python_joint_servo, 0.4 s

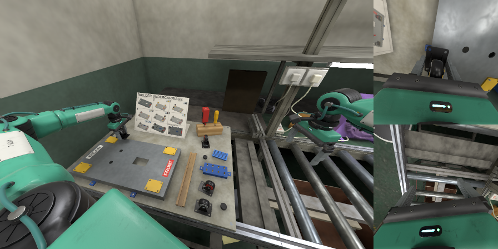R joints 102 33 -97 87 -80 91 -72, 638 -182 264, 0 -1 -100, 82 58 0, 110. L joints 92 90 -107 80 94 -75 -82, 436 724 93, 1 0 -100, -95 -31 -1, 53. Torso joints 610. Base. Camera 116 33 640, 69 41 -59, 51 -86 0
right.servo_j([1.784, 0.584, -1.692, 1.518, -1.398, 1.592, -1.261])
right.gripper.move(0.110)
left.servo_j([1.598, 1.562, -1.866, 1.390, 1.633, -1.304, -1.440])
left.gripper.move(0.053)
torso.move(0.610)
base.move(0.000, 0.000, 0.000)

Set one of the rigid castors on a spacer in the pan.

right.servo_j([1.783, 0.583, -1.692, 1.516, -1.398, 1.592, -1.262])
left.servo_j([1.549, 1.590, -1.864, 1.210, 1.693, -1.274, -1.671])
left.gripper.move(0.042)
